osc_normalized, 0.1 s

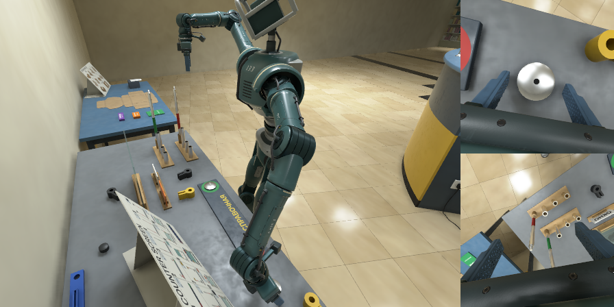R 382 -292 477, 0 0 -100, 0 100 0, 110. L 146 631 20, -42 -16 -90, -35 94 0, 82. Base. Camera 308 999 721, -10 -85 -52, -99 11 0

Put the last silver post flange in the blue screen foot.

[0.000, 0.000, 0.000, 0.000, 0.000, 0.000, -1.00, 0.000, 0.000, 0.000, 0.000, 0.000, 0.000, -0.49, 0.000, 0.000, 0.000]
